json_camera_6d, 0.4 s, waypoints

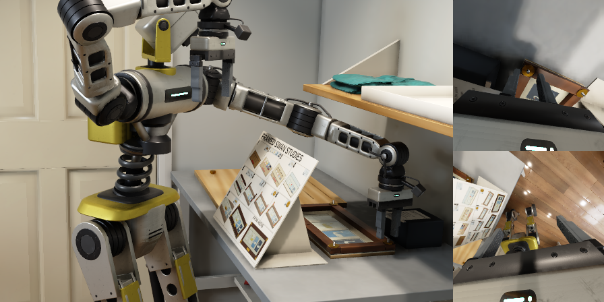R -31 -124 1425, -3 98 20, -50 16 -85, 110. L 420 213 1731, -3 98 19, -90 6 -43, 35. Base. Camera 600, 3 -98 -20
{"right": {"position": [-0.031, -0.124, 1.425], "rotation": [0.865, 0.123, -0.487, -0.502, 0.162, -0.850], "gripper": 0.110}, "left": {"position": [0.420, 0.213, 1.731], "rotation": [0.436, 0.184, -0.881, -0.899, 0.058, -0.433], "gripper": 0.035}, "base": [0.000, 0.000, 0.000]}

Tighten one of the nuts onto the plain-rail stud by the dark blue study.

{"right": {"position": [-0.031, -0.124, 1.426], "rotation": [0.865, 0.123, -0.487, -0.502, 0.161, -0.850], "gripper": 0.110}, "left": {"position": [0.332, 0.186, 1.842], "rotation": [0.586, 0.129, -0.800, -0.802, -0.051, -0.595], "gripper": 0.035}, "base": [0.000, 0.000, 0.000]}
